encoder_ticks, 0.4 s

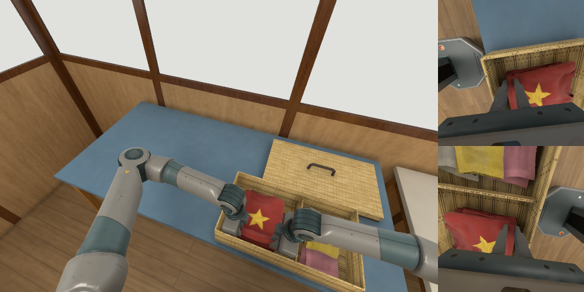R joints 88 34 -100 125 -103 73 2, 488 -76 861, 8 16 -98, -100 -1 -8, 19. L joints 81 32 -91 125 74 -81 5, 483 64 860, 8 -15 -98, 100 3 8, 19. Torso joints 673. Base. Camera 169 25 1658, 64 26 -72, 38 -92 1
3046,2433,913,3472,875,2879,2071,19,2966,2415,1009,3475,2895,1127,2103,19,673,0,0,2048

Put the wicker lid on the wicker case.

3081,2437,942,3471,945,2901,2055,22,3002,2416,1039,3468,2969,1107,2093,19,673,0,0,2048
